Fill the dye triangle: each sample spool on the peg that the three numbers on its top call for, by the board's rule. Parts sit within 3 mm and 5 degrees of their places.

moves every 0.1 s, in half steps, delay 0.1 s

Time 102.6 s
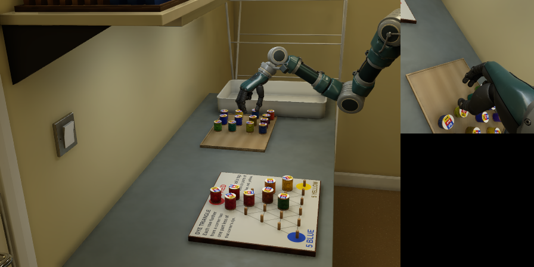C521 R546642685495600498404495472035t515522624i524572625m506572625r490540566l478539559e642632681

R509540556500512500500
R506530533500510500500
R503516514
hold
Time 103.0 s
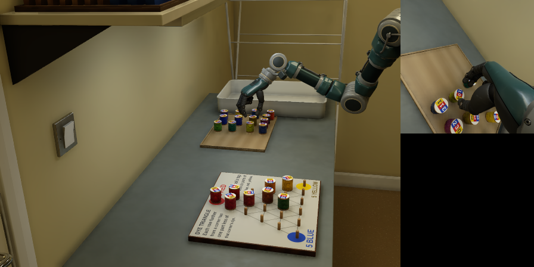C521 R547649695495600498402495479035t515522624i524572625m506572625r490540566l478539559e645632682

hold
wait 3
R500498496
hold
hold
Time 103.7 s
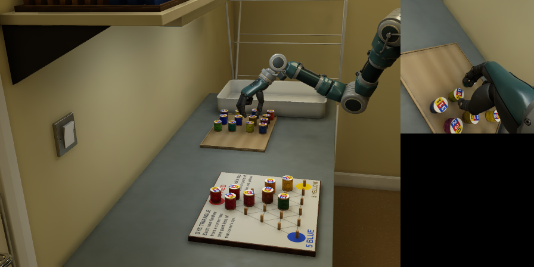C521 R547650695495600499402495480035t515522624i524572625m506572625r490540566l478539559e646632682

hold
R501516502t500498500i500501500m500502500
R500534504
R502544504
R502540499
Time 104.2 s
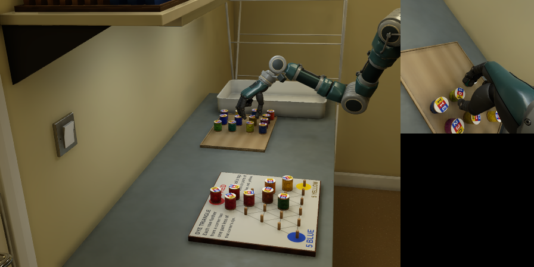C521 R547653696495600499402495480037t515521624i524573625m506573625r490540566l478539559e646633681

R502530499
R502520499
R502508499
hold
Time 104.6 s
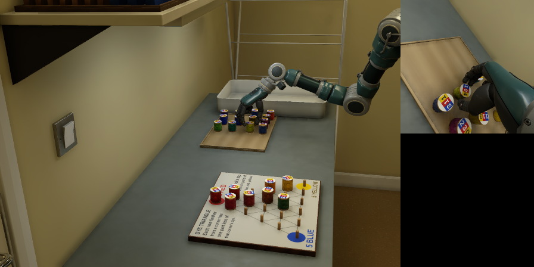C521 R547659696495600499402495480038t515520624i524573625m506574625r490540566l478539559e647634679

hold
Rt500503500i500497500m500497500
R502500499500498500500t500508500i500492500m500492500
Rt500506500i500494500m500494500
R502498499500498500500t501505499i499498499m500498499
